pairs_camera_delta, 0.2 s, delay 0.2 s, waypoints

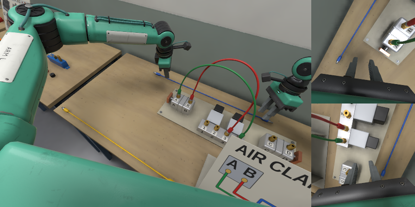R 435 39 580, -16 71 69, 12 -68 72, 31. L 58 -151 708, 15 47 87, -14 88 -46, 31. Base. Camera 621, 0 -60 -80

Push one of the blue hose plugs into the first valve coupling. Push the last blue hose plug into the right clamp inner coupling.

R: position x=+8 y=-7 z=+12 rotation rx=-1.4 ry=+9.8 rz=-2.3 grip=+2 | L: position x=-1 y=-16 z=+23 rotation rx=+2.0 ry=-5.4 rz=+8.5 | base forward=+1 left=+0 turn_left=+0.0
